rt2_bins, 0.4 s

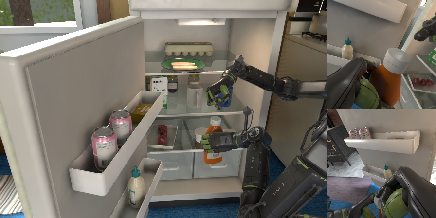R 458 41 793, -53 57 -64, 74 68 -1, 0, tips 21 44 80, 17 48 125, 6 43 74, -10 41 66, -23 39 60. L 462 57 653, 61 -54 -59, -67 -74 -2, 70, tips 15 2 125, 20 -81 125, 3 -84 126, -13 -82 122, -27 -80 109. Camera 12 910 1237, 58 -69 -43, -77 -64 0

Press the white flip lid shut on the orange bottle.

0 108 100 135 135 141 90 255 128 128 128 128 128 128 128 128 128 128 128 128 128 128 128 143 150 173 128 128 154 109 128 128 128 128 128 128 128 128 128 128 128 128 128 128 128
